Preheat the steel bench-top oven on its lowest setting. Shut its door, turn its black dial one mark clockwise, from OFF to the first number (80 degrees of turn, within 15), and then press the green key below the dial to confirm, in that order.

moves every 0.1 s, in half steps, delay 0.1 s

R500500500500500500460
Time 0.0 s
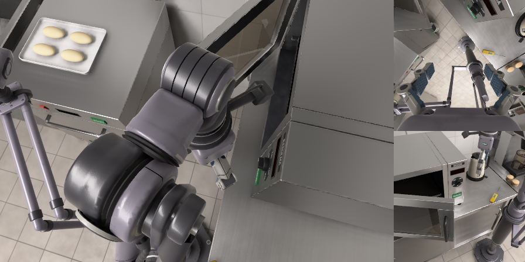C571 R494607280500600500550500413106

R490504515500496498460
R474508541503490494460
R459514563503482490460
R449518578504478486460
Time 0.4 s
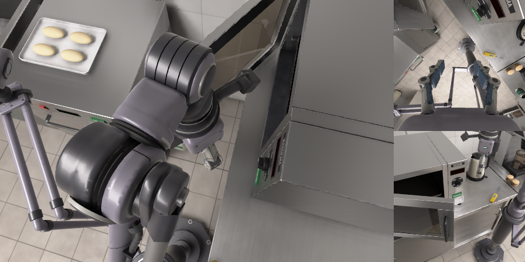C571 R489608288504600501556499417055

R444520585504476486460
R443522587506476487460
R445524589506476485479
R447524589506476483500
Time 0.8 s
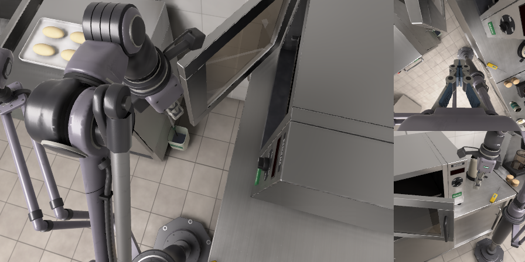C571 R477613304514599506568495427000

R453524592506476483500
R461526593505476480500
R477528594505476477500
R495528592504476474500
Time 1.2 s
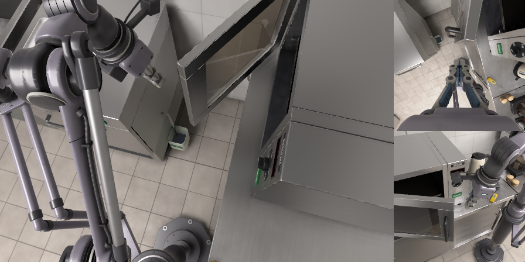C571 R468618325527595513579486441000

R523522582502478472500
R550516564498480469500
R563508537492484471500
R567502511488488472500
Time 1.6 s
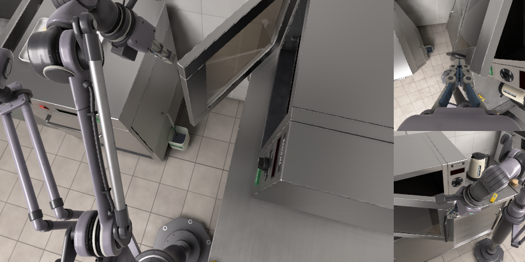C571 R476623341546587518582465455000

R563500485486492474500
R554498461483494475500
R552498447479496477500
R552500445475498476500
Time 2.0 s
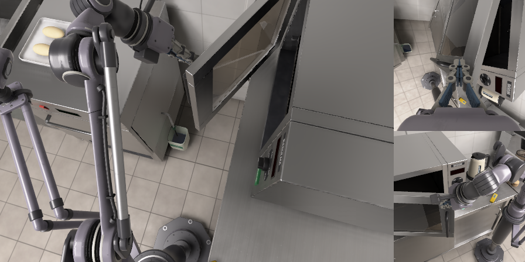C571 R487623336560579511577447464000

R558500446473498474500
R562500448473498474500
R566500449473498476500
R567502453473498476500
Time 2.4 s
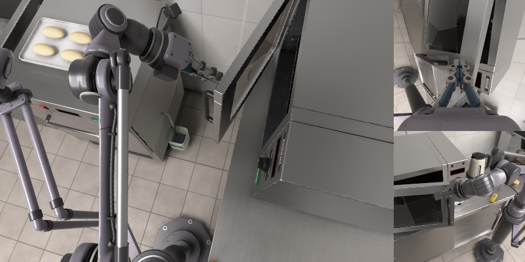C571 R502623323576565496564425480000

R569502457473498474500
R570500459473498474500
R568500465475500476500
R563500470477500479500
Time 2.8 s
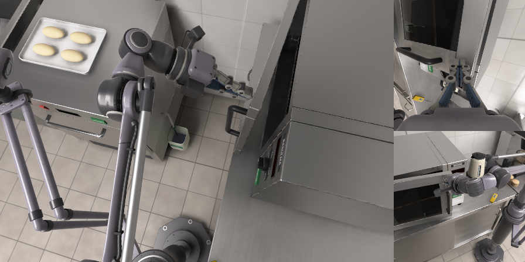C571 R516623315586550487550414495000

R550500477480500483500
R536502485486500488500
R512508488489500490500
R484516484489500490528
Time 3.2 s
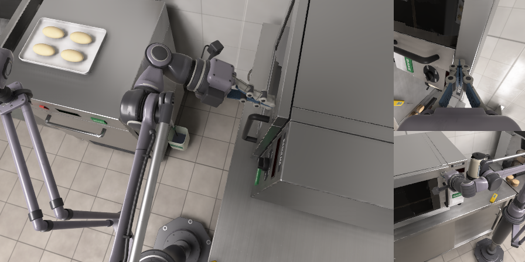C571 R526624310591537481539408508000

R463526475483498490500
R452540465478498487500
R458552456476500484500
R469560451474500484500
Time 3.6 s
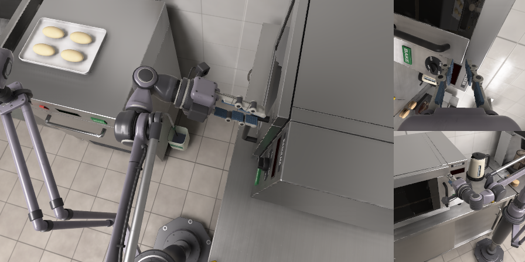C571 R518631304594526478530407520028

R483568451472500484500
R493572451472500484500
R498568455476500486500
R502560460480500487500
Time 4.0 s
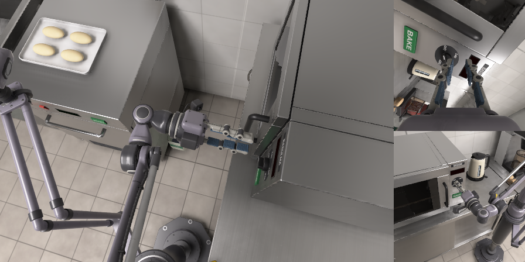C571 R514646292596508475518410540028

R502542470485500492500
R502522486492502497500
R501508496496502499500
R500504498
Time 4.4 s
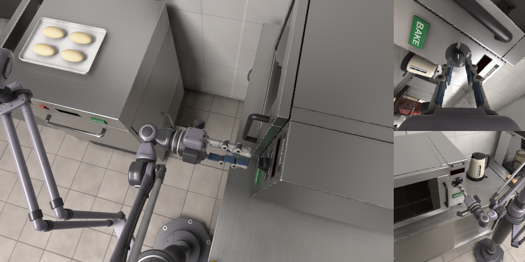C571 R515653287597500474513413548028

hold
hold
R502500500
R513500494
R526500488
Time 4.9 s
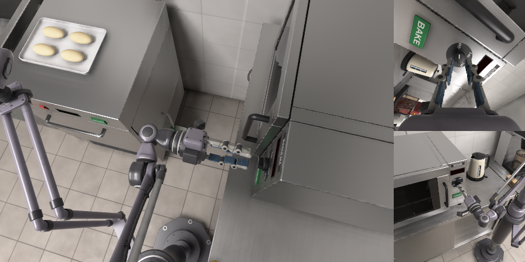C571 R515654287597500474513414549028

R528502486
R524502489
R517500494500502500500
R510498497500502500472
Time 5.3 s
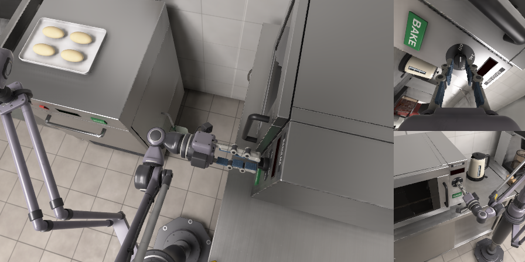C571 R520654284597500474513414549028

R504500501502500498500
R500500500508500497500
R498504498521500497500
R498504498533500493500
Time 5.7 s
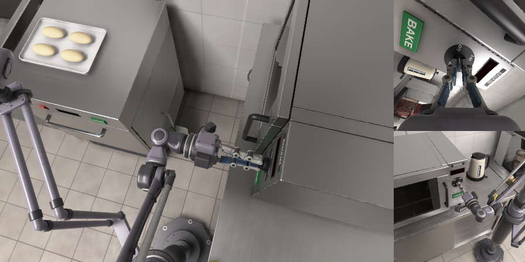C571 R522653284596499473512411545009

R498504500557500486500
R498502500580500479500
R498502500594500475500
R498502500599500474500
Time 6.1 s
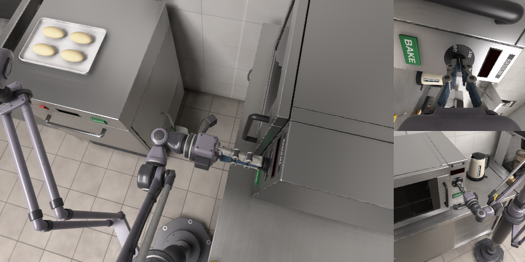C571 R522653284596500473499400499009

R498502500592500475500
R498502500584500478500
R498502498569500482500
R498502498553500485500
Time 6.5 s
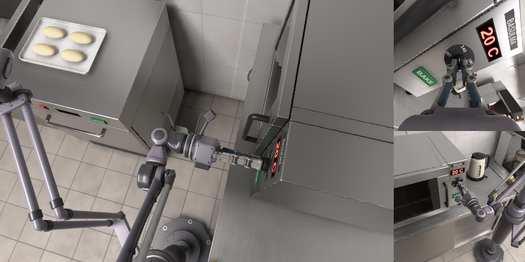C571 R522654284596500473483423439009

R498500498529500492500
hold
hold
R498500498500500500520
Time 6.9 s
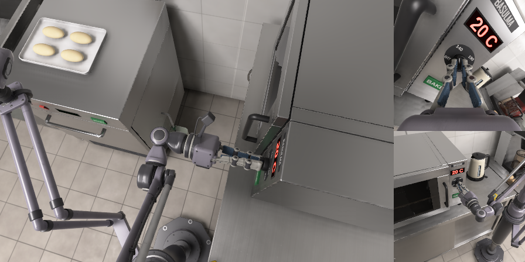C571 R522654284596500473480436426009

hold
hold
hold
R496502501
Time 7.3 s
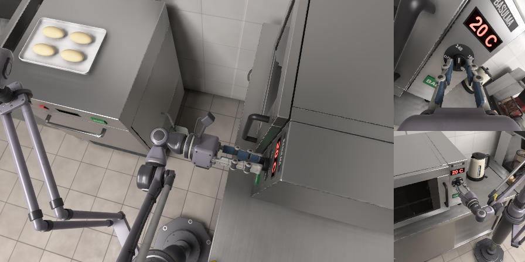C571 R522654284596500473480436426029

R477510507
R458524512501500504500
R464554513503500510500
R481586507504500517471
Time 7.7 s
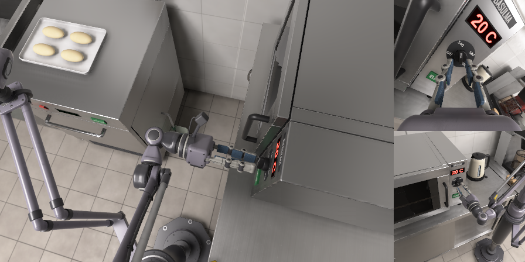C571 R517656285596501473481436426029

R502598500503500519500
R521594495504500517500
R536572489504500513500
R544548488503500508500
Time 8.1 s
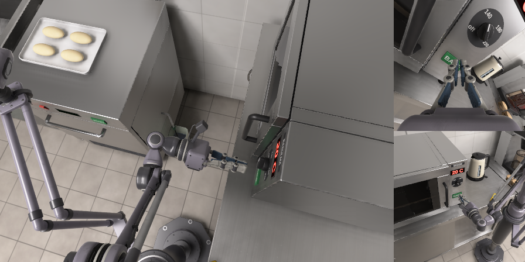C571 R517676286596513474488436424000

R540524487
R532508490
R519500495
hold
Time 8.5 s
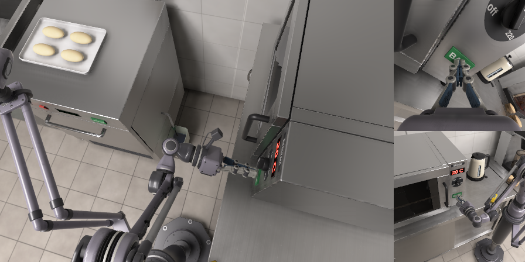C571 R525682283595517474490436423000

R506500499
hold
hold
R477492507500502502500
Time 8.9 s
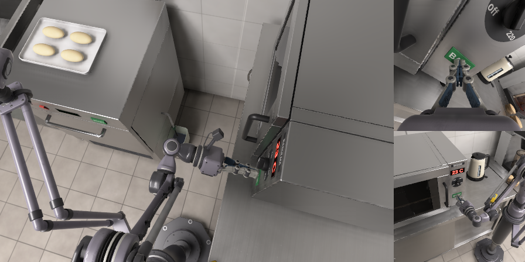C571 R525682283595517474490437423000

R443482516500504502540
R420476523499506504540
R413474526501506504540
R424476522501506504540
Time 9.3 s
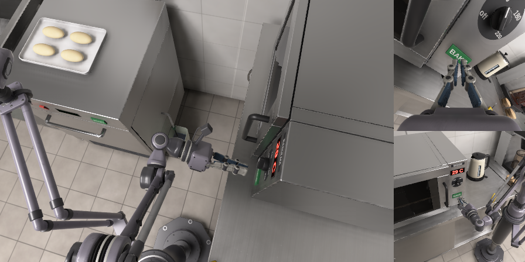C571 R515679286594519472490436424016

R441482516499506504540
R468490510500506502540
R489498505500502500540
R500500502500500500522
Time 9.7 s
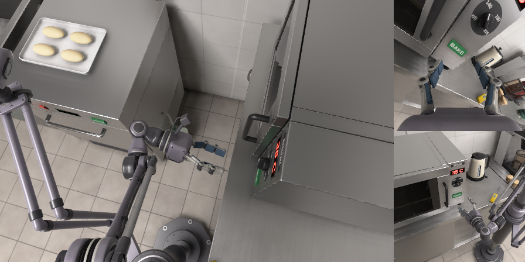C571 R502675290592521467488436424087

hold
hold
hold
hold
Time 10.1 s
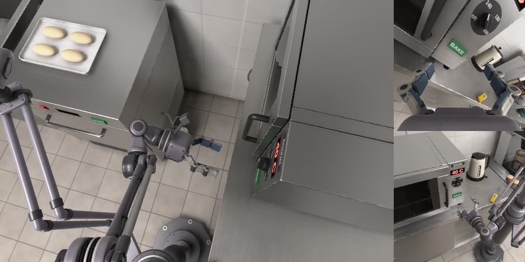C571 R502675290592521468488436424106

hold
hold
hold
hold
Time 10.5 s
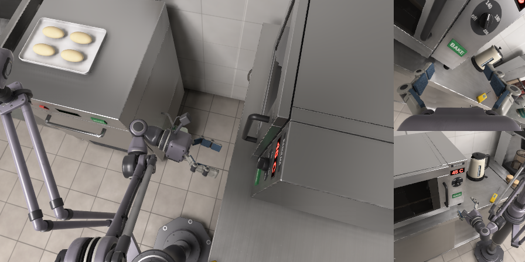C571 R502675290592521468488436424106

hold
hold
hold
hold
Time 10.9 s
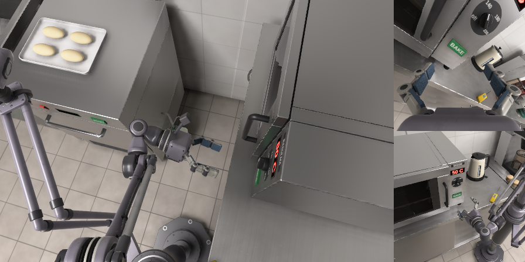C571 R502675290592521468488436424106

hold
hold
hold
hold
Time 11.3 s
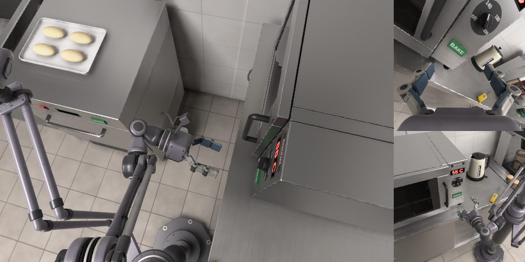C571 R502675290592521468488436424106

hold
hold
hold
hold
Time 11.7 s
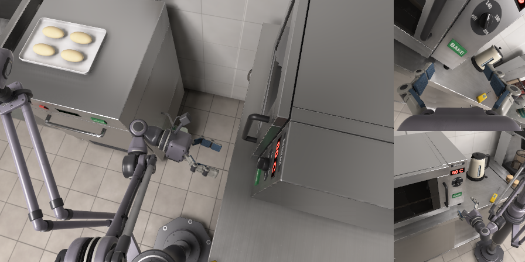C571 R502675290592521468488436424106

hold
hold
hold
hold
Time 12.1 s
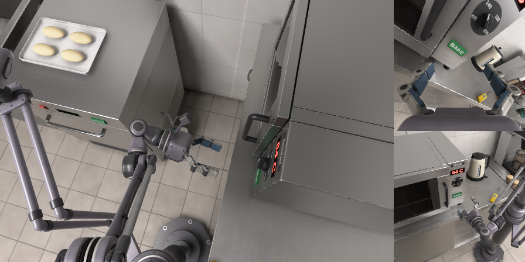C571 R502675290592521468488436424106

hold
hold
hold
hold
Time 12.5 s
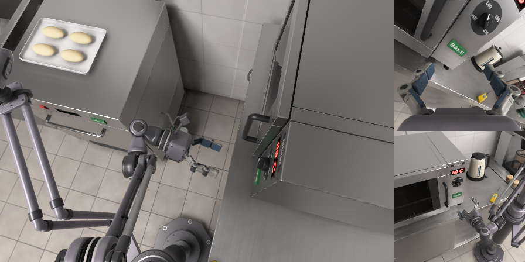C571 R502675290592521468488436424106

hold
hold
hold
hold
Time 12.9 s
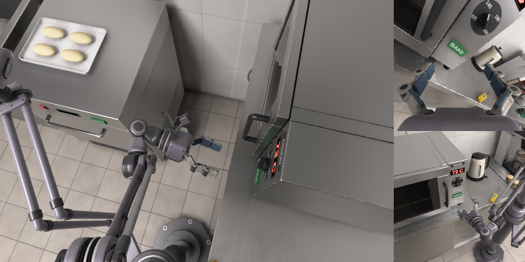C571 R502675290592521468488436424106

hold
hold
hold
hold
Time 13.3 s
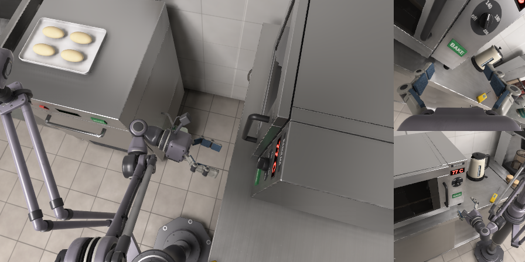C571 R502675290592521468488436424106

hold
hold
hold
hold
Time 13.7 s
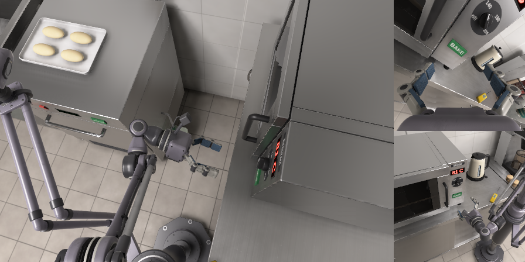C571 R502675290592521468488436424106

hold
hold
hold
hold
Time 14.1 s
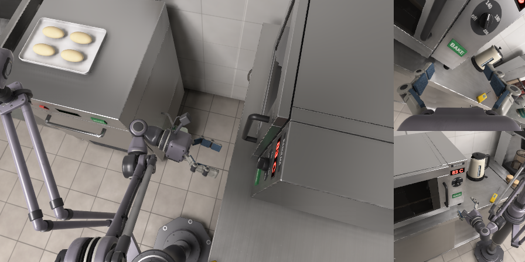C571 R502675290592521468488436424106

done
